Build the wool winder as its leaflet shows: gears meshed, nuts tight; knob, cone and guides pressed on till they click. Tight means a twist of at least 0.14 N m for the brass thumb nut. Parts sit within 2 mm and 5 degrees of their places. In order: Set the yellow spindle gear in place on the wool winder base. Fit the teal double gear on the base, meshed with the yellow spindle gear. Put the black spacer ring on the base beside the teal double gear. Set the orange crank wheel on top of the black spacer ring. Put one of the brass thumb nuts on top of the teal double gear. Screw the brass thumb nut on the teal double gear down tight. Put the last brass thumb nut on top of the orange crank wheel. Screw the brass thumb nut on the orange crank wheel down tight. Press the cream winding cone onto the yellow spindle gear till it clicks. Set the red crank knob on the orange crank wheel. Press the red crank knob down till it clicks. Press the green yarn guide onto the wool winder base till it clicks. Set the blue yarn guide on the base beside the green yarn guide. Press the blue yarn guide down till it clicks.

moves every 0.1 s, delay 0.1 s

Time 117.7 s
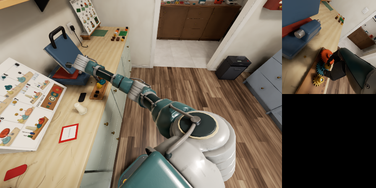C553 R427626383501600499489501599016t515525625i516569626m506543569r490541561l478540554e507597328

R500498500500450501500m500501503r500500502l500500503
R500499500499450501500m500501502r500500502l500500502
R500499499499449501500r500500502
R500499500499449501500r500500502l501500501
R500498500500450502500m500500501r500500502l501500501
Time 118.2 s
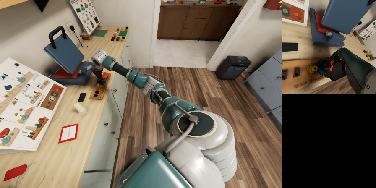C553 R427627383502600499414503551017t515524624i515569626m506544574r490540564l478539558e517593334

R499498500499450502500
R499498499499454502500t500502500i500495499
R499498498500469501500t500504501i500494500
R500499498500485501500t500504500
R501499498500497500500t500505500i500496500
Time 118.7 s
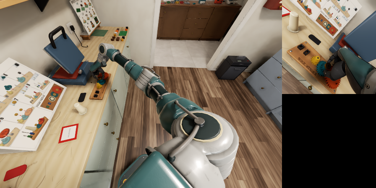C553 R427626383501600499402501481012t515527625i515565626m507544574r490540566l479539559e508585336

R501499499500508500500t500503499
R501499499501526499500t501510498i502489497m500500498r500500499l500500499
R501499499501541499500t502517495i503482494m500500497r500500497l500500497
R501499498500548500500t502519494i503480493m500500497
R500499498500549500500t502516495i502481493m500500497r500500497l501500497
